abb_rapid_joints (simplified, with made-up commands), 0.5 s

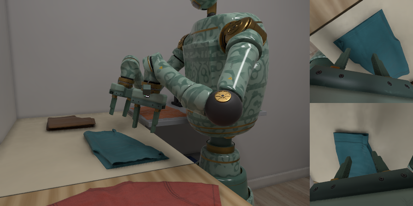R joints 44 13 -46 112 145 150 60, 456 -68 904, 27 3 -96, -88 -39 -26, 55. L joints 45 39 -50 130 103 -142 -5, 393 178 905, 18 1 -98, 80 -58 15, 57. Torso joints 323. Base. Camera 551 967 1125, -24 -96 -17, -97 24 0
T_ROB_R: MoveAbsJ [43.7,12.7,-46.5,111.9,145.3,150.3,60.4], v10, fine, tool0;
T_ROB_R: g_MoveTo 55.0;
T_ROB_L: MoveAbsJ [44.5,39.0,-49.9,129.7,103.2,-141.7,-4.6], v10, fine, tool0;
T_ROB_L: g_MoveTo 57.3;
Set_torso [323.1];
Set_base [0.0,0.0,0.0];

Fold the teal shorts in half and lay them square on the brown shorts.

T_ROB_R: MoveAbsJ [46.0,10.2,-53.7,110.3,149.1,146.9,49.8], v100, fine, tool0;
T_ROB_R: g_MoveTo 57.3;
T_ROB_L: MoveAbsJ [49.6,29.6,-50.2,112.8,101.9,-139.2,-30.3], v150, fine, tool0;
T_ROB_L: g_MoveTo 60.3;
Set_base [0.1,0.0,0.0];
